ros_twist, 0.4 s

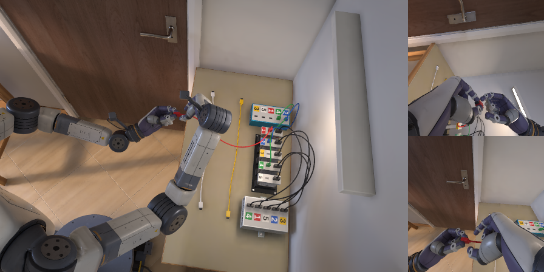R 618 -225 1076, -25 51 -82, 97 18 -19, 17, tips 15 24 124, 15 69 125, 7 43 74, -10 40 66, -22 39 59. L 606 -192 1051, 28 -83 47, -95 -18 26, 0, tips 16 -38 123, 17 -56 124, 7 -45 63, -10 -42 56, -22 -42 51. Base. Camera 205 -489 2000, 37 17 -91, 49 -87 4

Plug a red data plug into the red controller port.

right_twist: {linear: {x: -0.006, y: 0.012, z: -0.020}, angular: {x: 0.00, y: 0.00, z: 0.00}}
right_gripper: {position: 0.008}
right_thumb: {thumb_x: 0.001, thumb_y: 0.013, thumb_z: -0.002}
right_index: {index_x: 0.002, index_y: -0.016, index_z: -0.002}
right_middle: {middle_x: 0.000, middle_y: 0.000, middle_z: 0.000}
right_ring: {ring_x: 0.000, ring_y: 0.000, ring_z: 0.000}
right_little: {little_x: 0.000, little_y: 0.000, little_z: 0.000}
left_twist: {linear: {x: 0.000, y: 0.000, z: 0.000}, angular: {x: 0.00, y: 0.00, z: 0.00}}
left_gripper: {position: 0.000}
left_thumb: {thumb_x: 0.003, thumb_y: -0.002, thumb_z: 0.001}
left_index: {index_x: 0.000, index_y: 0.000, index_z: 0.000}
left_middle: {middle_x: 0.000, middle_y: 0.000, middle_z: 0.000}
left_ring: {ring_x: -0.001, ring_y: -0.003, ring_z: -0.001}
left_little: {little_x: 0.000, little_y: 0.000, little_z: 0.000}
cmd_vel: {linear: {x: 0.000, y: 0.000}, angular: {z: 0.000}}
